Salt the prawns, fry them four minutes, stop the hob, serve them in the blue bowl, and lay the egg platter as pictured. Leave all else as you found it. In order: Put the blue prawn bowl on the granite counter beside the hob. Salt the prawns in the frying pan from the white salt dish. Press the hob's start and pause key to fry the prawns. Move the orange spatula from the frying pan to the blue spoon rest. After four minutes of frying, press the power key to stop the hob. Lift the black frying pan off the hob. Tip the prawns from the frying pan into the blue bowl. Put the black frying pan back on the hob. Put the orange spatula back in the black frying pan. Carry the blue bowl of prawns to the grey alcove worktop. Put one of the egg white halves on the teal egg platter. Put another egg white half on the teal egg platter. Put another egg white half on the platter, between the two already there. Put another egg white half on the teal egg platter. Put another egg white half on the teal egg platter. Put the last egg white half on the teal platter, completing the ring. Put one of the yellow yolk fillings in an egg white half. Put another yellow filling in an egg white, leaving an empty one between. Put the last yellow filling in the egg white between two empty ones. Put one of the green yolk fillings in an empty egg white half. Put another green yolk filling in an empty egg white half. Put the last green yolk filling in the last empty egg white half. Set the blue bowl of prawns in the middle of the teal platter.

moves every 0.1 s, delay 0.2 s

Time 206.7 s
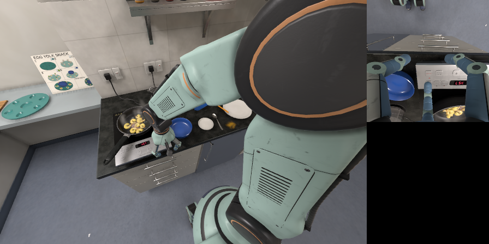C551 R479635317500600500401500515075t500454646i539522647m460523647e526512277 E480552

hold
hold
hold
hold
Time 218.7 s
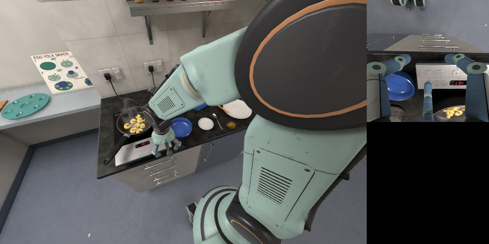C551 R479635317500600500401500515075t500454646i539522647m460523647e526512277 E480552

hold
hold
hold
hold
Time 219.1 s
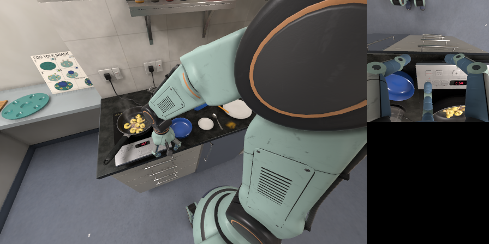C551 R479635317500600500401500515075t500454646i539522647m460523647e526512277 E480552

hold
hold
hold
hold
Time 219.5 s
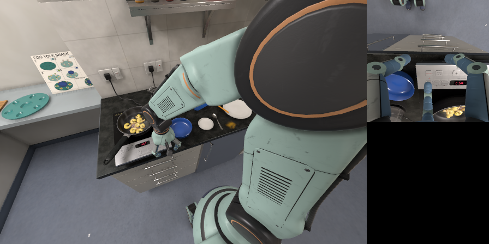C551 R479635317500600500401500515075t500454646i539522647m460523647e526512277 E480552

hold
hold
hold
hold
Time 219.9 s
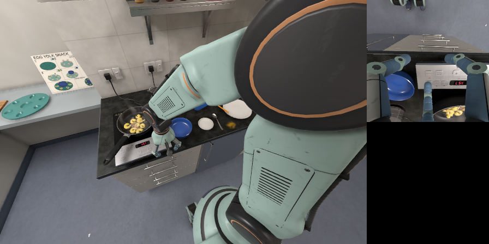C551 R479635317500600500401500515075t500454646i539522647m460523647e526512277 E480552

hold
hold
hold
hold
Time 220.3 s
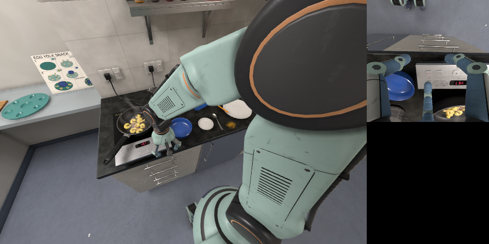C551 R479635317500600500401500515075t500454646i539522647m460523647e526512277 E480552

hold
hold
hold
hold
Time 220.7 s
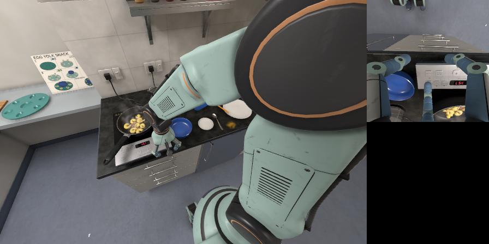C551 R479635317500600500401500515075t500454646i539522647m460523647e526512277 E480552

hold
hold
hold
hold
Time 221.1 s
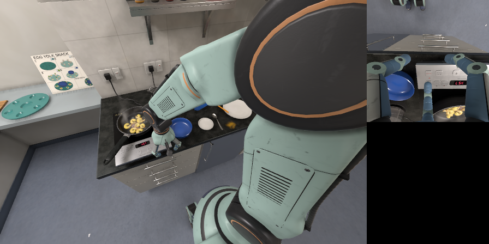C551 R479635317500600500401500515075t500454646i539522647m460523647e526512277 E480552

hold
hold
hold
hold
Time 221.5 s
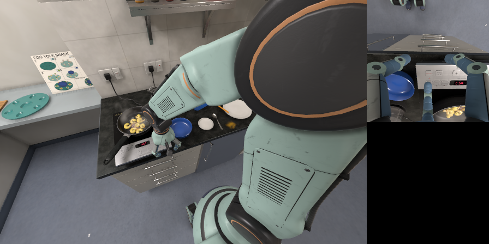C551 R479635317500600500401500515075t500454646i539522647m460523647e526512277 E480552

hold
hold
hold
hold
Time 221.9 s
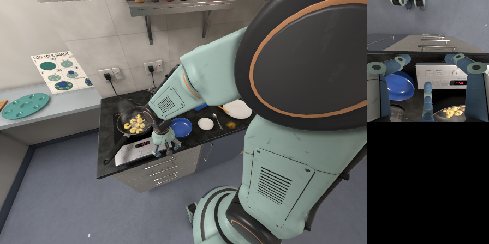C551 R479635317500600500401500515075t500454646i539522647m460523647e526512277 E480552

hold
hold
hold
hold
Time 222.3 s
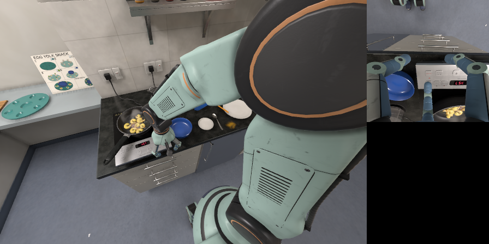C551 R479635317500600500401500515075t500454646i539522647m460523647e526512277 E480552

hold
hold
hold
hold
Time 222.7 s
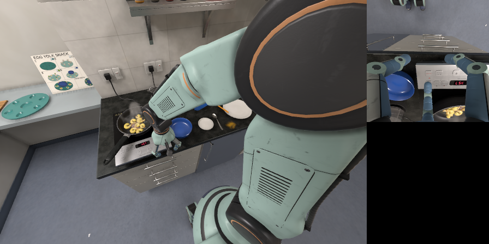C551 R479635317500600500401500515075t500454646i539522647m460523647e526512277 E480552

hold
hold
hold
hold
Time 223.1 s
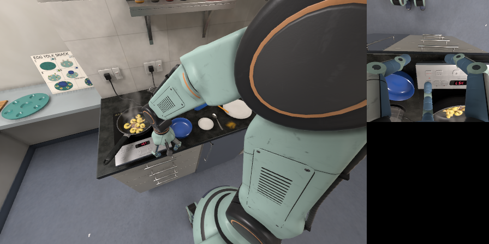C551 R479635317500600500401500515075t500454646i539522647m460523647e526512277 E480552

hold
hold
hold
hold
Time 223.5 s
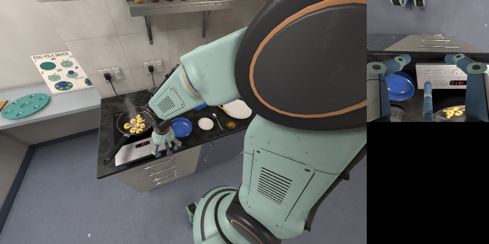C551 R479635317500600500401500515075t500454646i539522647m460523647e526512277 E480552

hold
hold
hold
hold
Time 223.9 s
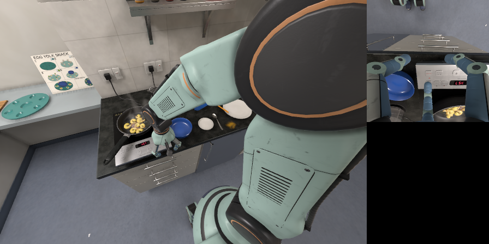C551 R479635317500600500401500515075t500454646i539522647m460523647e526512277 E480552

hold
hold
hold
hold
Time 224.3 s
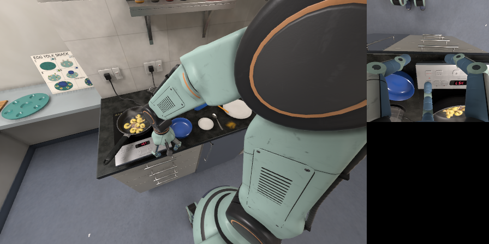C551 R479635317500600500401500515075t500454646i539522647m460523647e526512277 E480552

hold
hold
hold
hold
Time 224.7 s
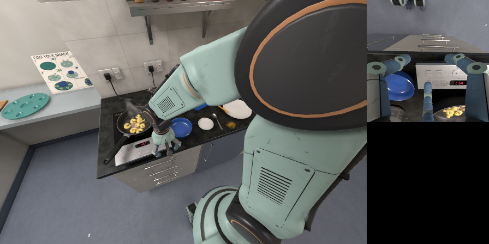C551 R479635317500600500401500515075t500454646i539522647m460523647e526512277 E480552

hold
hold
hold
hold
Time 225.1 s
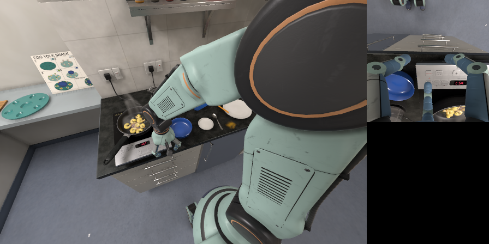C551 R479635317500600500401500515075t500454646i539522647m460523647e526512277 E480552

hold
hold
hold
hold
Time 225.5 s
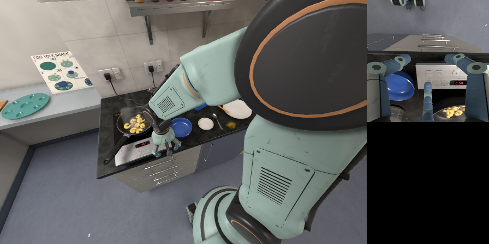C551 R479635317500600500401500515075t500454646i539522647m460523647e526512277 E480552

hold
hold
hold
hold
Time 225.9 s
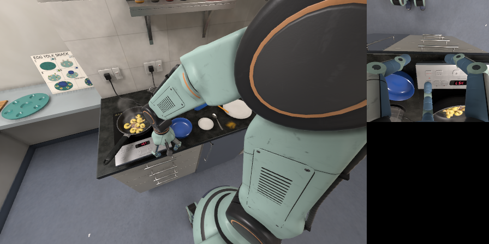C551 R479635317500600500401500515075t500454646i539522647m460523647e526512277 E480552

hold
hold
hold
hold
